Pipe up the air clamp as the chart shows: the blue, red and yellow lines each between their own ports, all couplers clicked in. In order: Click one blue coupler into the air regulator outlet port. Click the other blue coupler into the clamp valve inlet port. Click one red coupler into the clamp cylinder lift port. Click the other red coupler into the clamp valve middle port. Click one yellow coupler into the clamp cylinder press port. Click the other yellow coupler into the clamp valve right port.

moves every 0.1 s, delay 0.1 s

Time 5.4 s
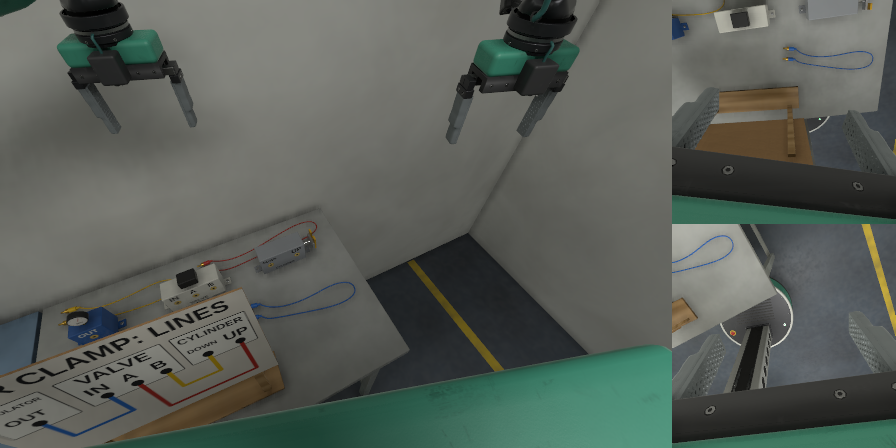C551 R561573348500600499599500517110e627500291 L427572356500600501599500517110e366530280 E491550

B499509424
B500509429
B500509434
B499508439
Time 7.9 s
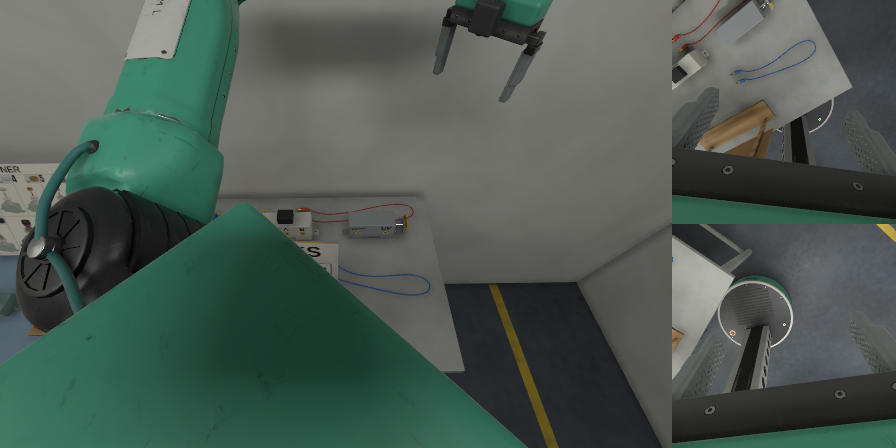C555 R634571248499600499569500428110e620498157 L565570363501600500569500427110e472528373 E547555

hold
hold
hold
hold
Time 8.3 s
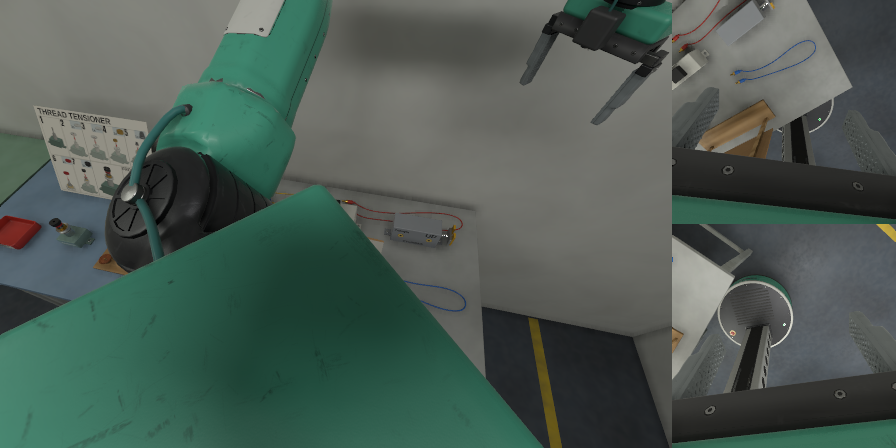C556 R635571225499600499556500417110e606498138 L587570350501600500555500417110e497528376 E557556

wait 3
L498500500
L499502500500501498500
L499505500501502496500
L498507500501504495500
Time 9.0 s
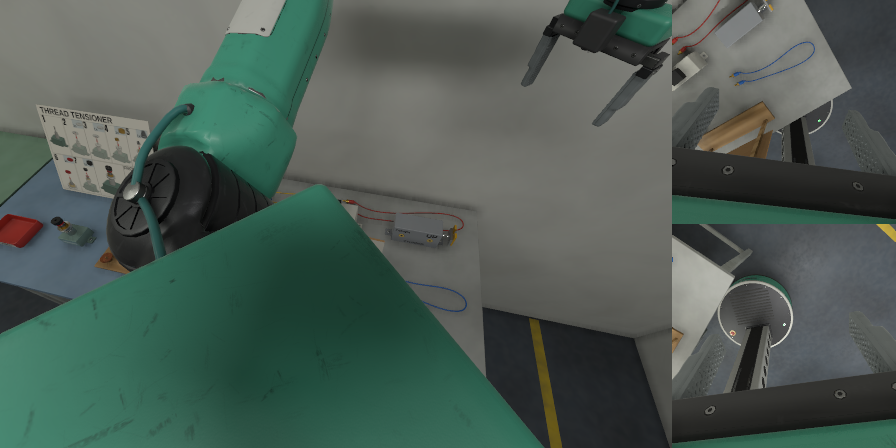C556 R635571225499600499555500417110e606498138 L587571350503600500554499416110e497528376 E557556

L499508499501505493500
L499510499502506490500
L499511499502508488500
L499511497503509487500
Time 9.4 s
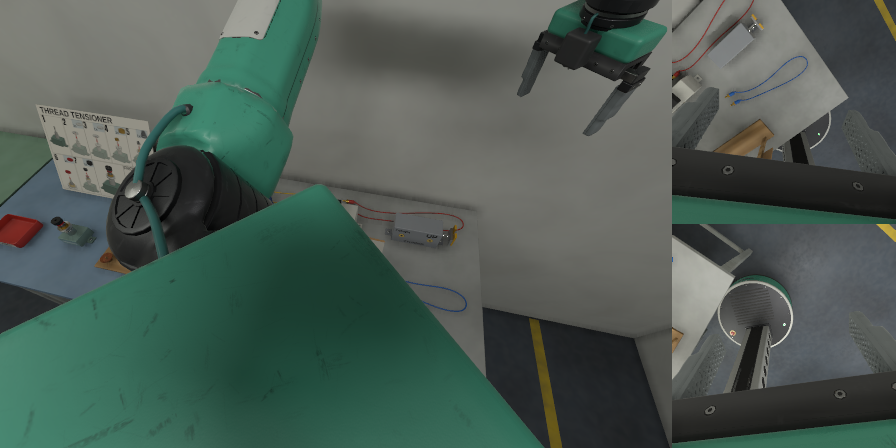C556 R635571225499600499555500417110e606498138 L588575350515599502547495412110e492532378 E557556

L500511495504511484500
L502509494505513481500
L505505493508515479500
L511499493511516477500
